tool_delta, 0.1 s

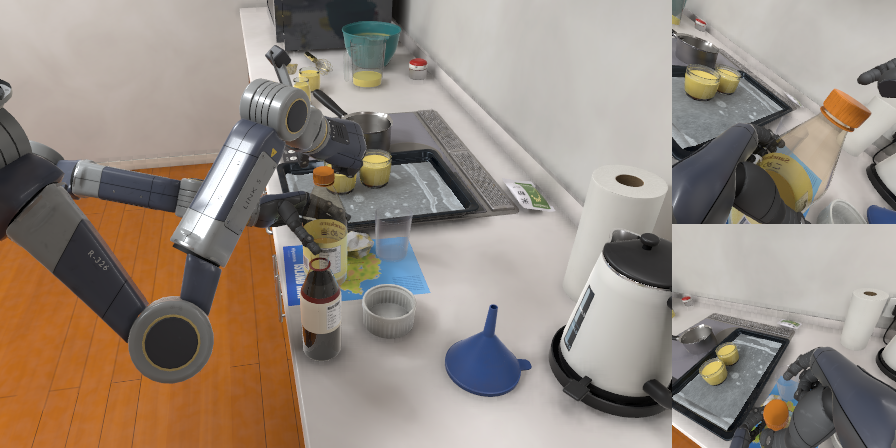R -14 426 839, -20 78 59, 95 2 30, 44, tips 15 6 124, 15 87 125, 7 43 74, -10 41 66, -22 39 60. L -15 576 847, 80 42 -42, -46 0 -89, 96, tips 15 10 124, 21 -100 126, 4 -102 125, -12 -101 122, -27 -95 107. Camera 678, 0 55 83, 100 1 0

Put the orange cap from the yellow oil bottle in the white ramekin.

R504501498499474503501t500500500i500500500m500500500l500500500 L500500500500500500494t500496501i500502500m500504500r500503500l499497499
